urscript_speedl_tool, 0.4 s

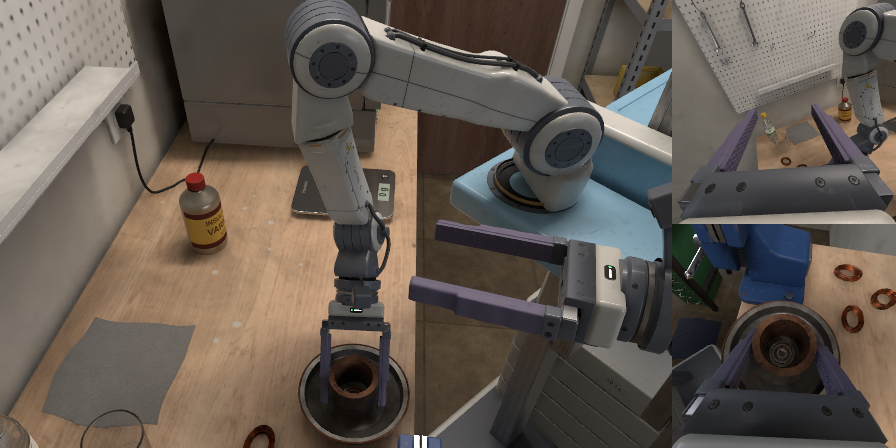R 20 729 427, -4 71 -71, -100 0 7, 72. L 83 329 318, -93 7 36, 37 17 91, 80. Camera 775, 0 67 74, 100 1 0

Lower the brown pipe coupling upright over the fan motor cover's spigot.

speedl(in_tool([-0.015, -0.001, 0.013, 0.00, 0.00, 0.00]), a=5) # right
rq_move(59) # right
speedl(in_tool([0.000, 0.000, 0.000, 0.00, 0.00, 0.00]), a=5) # left
rq_move(0) # left
